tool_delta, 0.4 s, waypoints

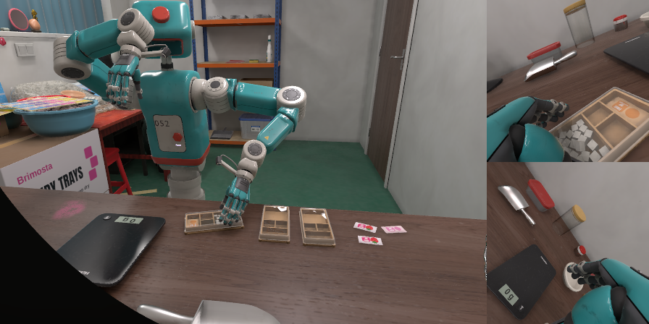R -240 102 663, 0 100 0, -17 0 -99, 63, tips 10 -8 81, 14 69 82, 3 70 83, -8 70 80, -19 69 68. L -53 360 625, -52 84 -16, -10 12 99, 63, tips 10 8 81, 14 -69 82, 2 -70 83, -8 -71 80, -18 -68 68. Camera 388, -1 35 94, 100 1 0

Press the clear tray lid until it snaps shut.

R500499500 L515497500494480493478t500486501i500511500m500513500r500513500l500510504
